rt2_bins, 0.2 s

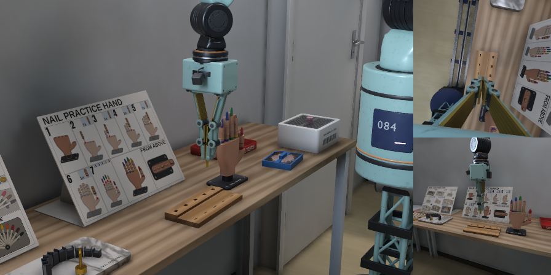R 607 -329 167, 2 0 -100, 5 -100 1, 0. Camera 1794 505 623, -78 -56 -28, -58 82 0

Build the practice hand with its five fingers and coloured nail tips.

0 99 120 149 128 128 127 255
